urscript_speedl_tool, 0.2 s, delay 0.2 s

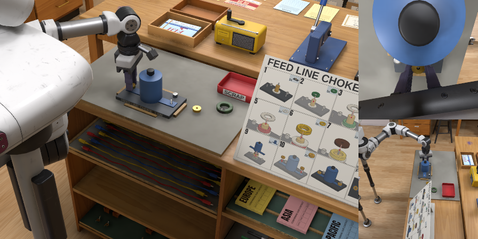R -138 877 1289, 1 100 0, -28 0 -96, 25. Base. Camera 929, 1 62 78, 100 -2 0

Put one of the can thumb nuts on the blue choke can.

speedl(in_tool([0.000, 0.000, 0.000, 0.00, 0.00, 0.00]), a=5)
rq_move(161)
set_base([0.000, 0.000, 0.00])
